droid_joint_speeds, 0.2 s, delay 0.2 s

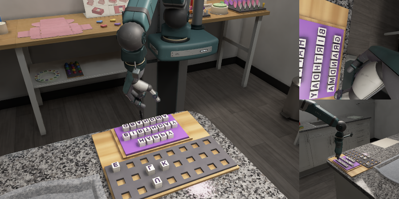R joints 37 36 90 68 86, 478 -268 102, 17 62 -77, -55 -59 -60, 31, tips 15 15 124, 15 79 126, 7 44 74. Torso joints 682. Base. Camera 1143 -484 561, -80 26 -54, 31 95 0

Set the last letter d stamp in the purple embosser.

[0.04, -0.25, 0.27, -0.42, -0.95, 0.67, 0.000, 0.000, 0.000, 0.000, 0.000, 0.000, 0.000, 0.000, 0.000, 0.000, 0.000, 0.000, 0.00]
